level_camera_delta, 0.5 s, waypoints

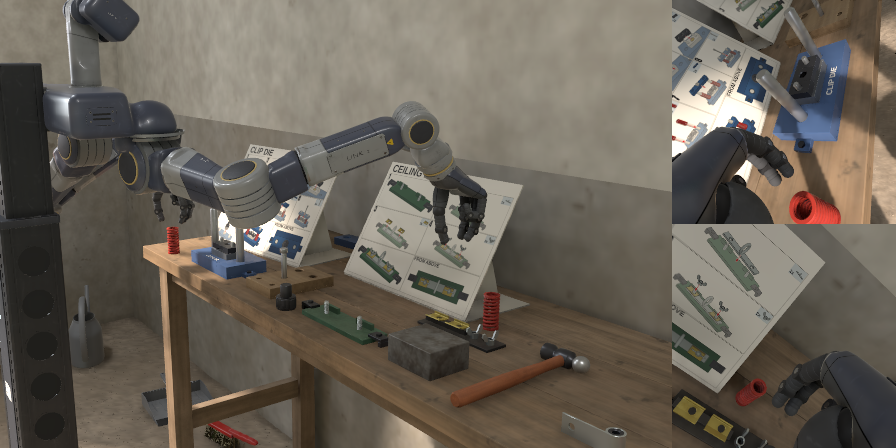R 217 323 1330, 0 100 -1, 82 0 57, 34, tips 15 22 124, 23 71 125, 6 72 125, -10 40 66, -21 39 59. L -442 427 1964, 0 100 0, -96 0 26, 47, tips 15 -16 124, 24 -78 125, 7 -78 125, -10 -41 66, -21 -39 60. Base. Camera 526, 0 22 98, 100 0 0

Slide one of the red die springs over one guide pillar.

R500499501500500500501t500499500i500500500m500500500r500500500l501500500 L501532500500500500501t500500500i500500500m500500500r500500499l500500499 B500500500
